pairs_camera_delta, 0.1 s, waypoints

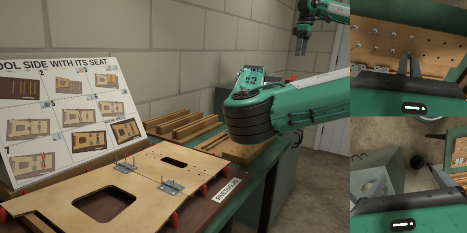R 580 -294 1170, -3 96 27, -59 20 -78, 110. L 253 63 916, -4 96 27, -59 20 -78, 8. Base. Camera 338, 4 -96 -27

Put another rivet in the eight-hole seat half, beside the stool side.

R: position x=+0 y=+0 z=+0 rotation rx=+0.1 ry=+0.0 rz=+0.0 | L: position x=+0 y=+0 z=+0 rotation rx=+0.3 ry=-0.1 rz=-0.3 grip=-7 | base forward=+0 left=+0 turn_left=+0.0
